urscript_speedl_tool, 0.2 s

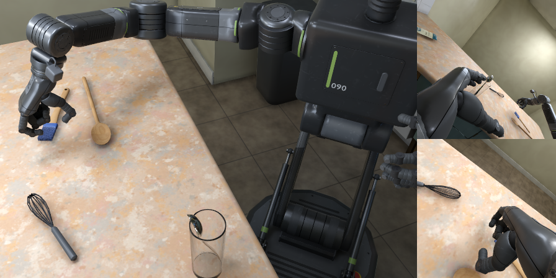R -347 679 705, 29 96 1, -88 27 -38, 30, tips 16 15 107, 16 78 107, 6 43 74, -10 40 66, -22 39 60. L 316 499 495, -87 14 47, 48 2 88, 96, tips 15 12 123, 21 -106 124, 4 -106 125, -13 -107 122, -28 -104 102. Camera 773, 0 71 70, 100 -1 0

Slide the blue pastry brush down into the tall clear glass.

speedl(in_tool([-0.142, 0.050, 0.023, -0.21, -0.46, 0.56]), a=5) # right
rq_move(174) # right
set_thumb([0.000, 0.000, 0.000]) # right
set_index([0.000, 0.000, 0.000]) # right
set_middle([0.000, 0.000, 0.000]) # right
set_ring([0.000, 0.000, 0.000]) # right
set_little([0.000, 0.000, 0.000]) # right
speedl(in_tool([0.000, 0.001, -0.001, 0.00, 0.00, 0.00]), a=5) # left
rq_move(0) # left
set_thumb([0.000, 0.000, 0.000]) # left
set_index([0.000, 0.000, 0.000]) # left
set_middle([0.000, 0.000, 0.000]) # left
set_ring([0.000, 0.000, 0.000]) # left
set_little([0.000, 0.000, 0.000]) # left
